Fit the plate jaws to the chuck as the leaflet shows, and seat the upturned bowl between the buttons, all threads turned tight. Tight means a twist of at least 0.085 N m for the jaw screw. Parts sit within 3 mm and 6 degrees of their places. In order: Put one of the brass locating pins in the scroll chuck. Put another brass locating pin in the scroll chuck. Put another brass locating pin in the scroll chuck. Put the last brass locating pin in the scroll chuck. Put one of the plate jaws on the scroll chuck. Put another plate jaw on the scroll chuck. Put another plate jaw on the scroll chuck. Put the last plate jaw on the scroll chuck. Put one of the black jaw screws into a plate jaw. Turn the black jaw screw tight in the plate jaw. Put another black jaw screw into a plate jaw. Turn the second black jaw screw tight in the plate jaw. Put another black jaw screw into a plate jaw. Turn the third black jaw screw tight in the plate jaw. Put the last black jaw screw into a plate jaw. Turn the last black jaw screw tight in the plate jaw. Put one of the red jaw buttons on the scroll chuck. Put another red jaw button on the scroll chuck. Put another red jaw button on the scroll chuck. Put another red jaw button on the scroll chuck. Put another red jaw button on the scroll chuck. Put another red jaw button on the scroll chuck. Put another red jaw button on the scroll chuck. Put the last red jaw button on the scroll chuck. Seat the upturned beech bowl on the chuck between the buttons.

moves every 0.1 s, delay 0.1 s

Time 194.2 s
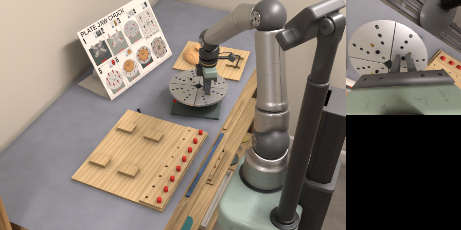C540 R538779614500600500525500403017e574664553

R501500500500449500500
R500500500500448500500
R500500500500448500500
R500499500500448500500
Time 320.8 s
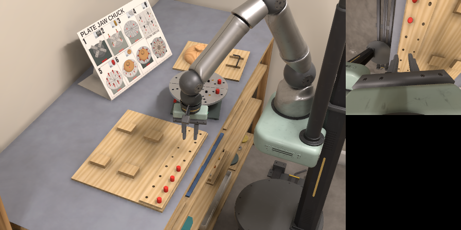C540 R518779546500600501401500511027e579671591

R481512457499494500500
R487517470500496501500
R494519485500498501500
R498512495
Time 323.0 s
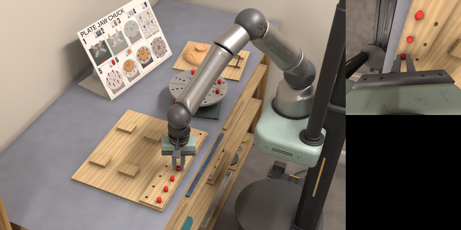C540 R510794528500600500400500501013e565684578

R500476505
R500473521
R501478537
R501482547
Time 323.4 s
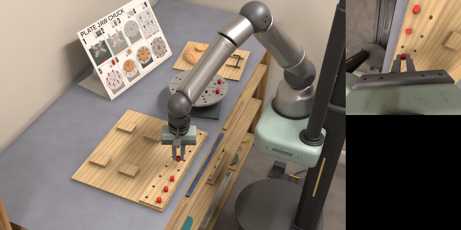C540 R510785534500600500400500501013e569680582

R501485550e513482530
R501487552
R501487552
R501487551
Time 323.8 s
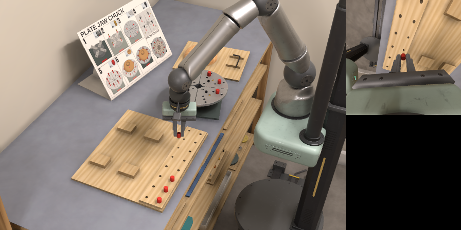C540 R510779556500600500400500501013e575672594

R501487551
R501487551
R501487551
R501487551
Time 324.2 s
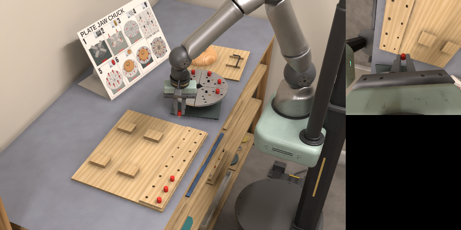C540 R511773579500600500400500501013e583667603

R501487551
R500487551
R500487551
R501487552
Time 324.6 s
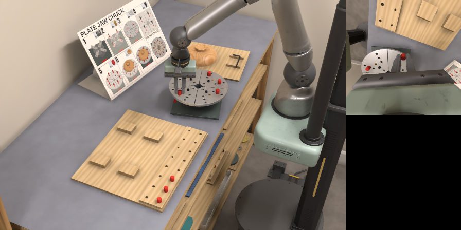C540 R511767601500600500400500501013e589664610

R501487552
R501487551
R500490549
R501506542
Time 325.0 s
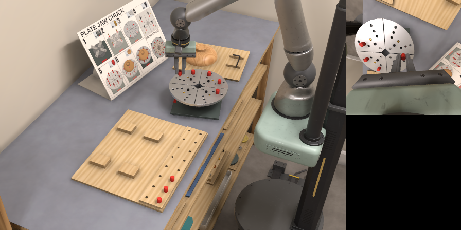C540 R512761624500600500400500501013e593663615

R500523532
R500528518
R500524505500500500500
R501514500
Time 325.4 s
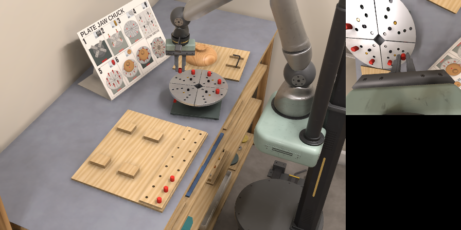C540 R512770636500600500400500501013e588664619

hold
R500500500
hold
hold
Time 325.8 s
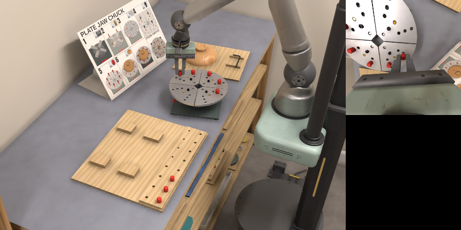C540 R512772636500600500400500501013e587665620

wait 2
R500506500
R501512500
R500513500
R500509500
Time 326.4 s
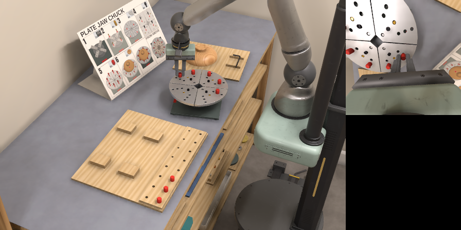C540 R512775636500600500400500501013e585666620

R500506500
hold
hold
R500501499500500500511
